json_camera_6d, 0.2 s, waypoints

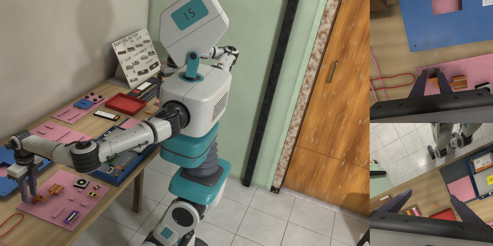R -78 -150 2027, -12 85 51, -84 19 -51, 128. L -598 279 1478, -12 85 51, 41 -43 81, 32. Base. Camera 1094, 12 -85 -51
{"right": {"position": [-0.078, -0.150, 2.027], "rotation": [0.533, 0.488, -0.691, -0.838, 0.190, -0.512], "gripper": 0.128}, "left": {"position": [-0.598, 0.279, 1.478], "rotation": [-0.904, -0.305, 0.299, 0.410, -0.428, 0.806], "gripper": 0.032}, "base": [0.000, 0.000, 0.000]}

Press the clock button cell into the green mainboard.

{"right": {"position": [-0.078, -0.150, 2.027], "rotation": [0.533, 0.488, -0.691, -0.838, 0.190, -0.512], "gripper": 0.128}, "left": {"position": [-0.599, 0.288, 1.483], "rotation": [-0.904, -0.306, 0.298, 0.410, -0.428, 0.806], "gripper": 0.032}, "base": [0.000, 0.000, 0.000]}
